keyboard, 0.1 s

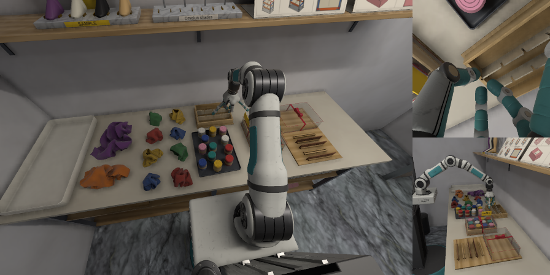R 151 703 744, -1 100 8, -15 -8 99, 16, tips 0 -16 146, 113 -37 129, 10 13 147, -9 13 147, -113 -37 129. Base. Camera 854, 0 81 59, 100 0 0

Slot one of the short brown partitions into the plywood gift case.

> d22 s11
